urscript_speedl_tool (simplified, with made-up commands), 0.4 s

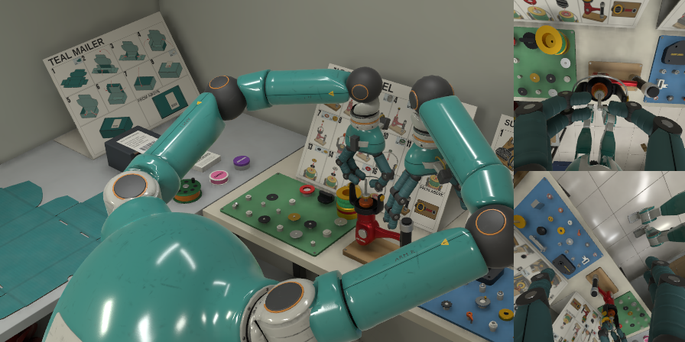R 246 899 1307, 0 100 1, -97 0 -24, 126, tips 0 -75 146, 12 74 147, -12 74 147. L 157 984 1543, 0 100 0, 73 0 -69, 20, tips 0 19 129, 12 -18 130, -12 -18 130. Base. Camera 1153, -4 52 85, 100 8 0

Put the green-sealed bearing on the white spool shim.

right: speedl(in_tool([0.000, 0.000, 0.000, 0.00, 0.00, 0.00]), a=5)
right: rq_move(0)
right: set_thumb([0.000, 0.000, 0.000])
right: set_index([0.000, 0.000, 0.000])
right: set_middle([0.000, 0.000, 0.000])
left: speedl(in_tool([-0.008, -0.070, -0.096, 0.00, 0.00, -0.13]), a=5)
left: rq_move(225)
left: set_thumb([0.000, -0.005, -0.001])
left: set_index([0.000, 0.004, -0.002])
left: set_middle([0.000, 0.002, 0.000])
set_base([0.000, 0.000, 0.000])
